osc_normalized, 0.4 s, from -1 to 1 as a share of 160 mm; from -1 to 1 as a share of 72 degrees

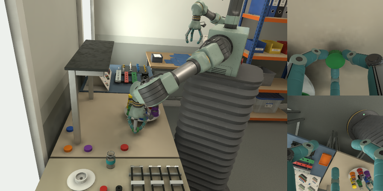R 294 -428 1222, 0 0 -100, -40 92 0, 73, tips 0 -44 146, 39 22 146, -38 22 146. L 357 320 849, 1 0 -100, -32 95 0, 32, tips 0 24 146, 20 -12 145, -22 -13 145. Base. Camera -57 1203 1539, 36 -82 -44, -90 -43 7

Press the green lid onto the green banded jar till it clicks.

[0.000, 0.000, 0.000, 0.000, 0.000, 0.000, -0.03, 0.000, 0.000, 0.000, 0.000, 0.000, 0.000, 0.000, 0.000, 0.000, 0.234, -0.125, 0.421, -0.016, 0.011, 0.001, 0.75, 0.000, 0.000, 0.000, 0.000, 0.000, 0.000, -0.003, 0.001, 0.006, 0.000, 0.000, 0.000]
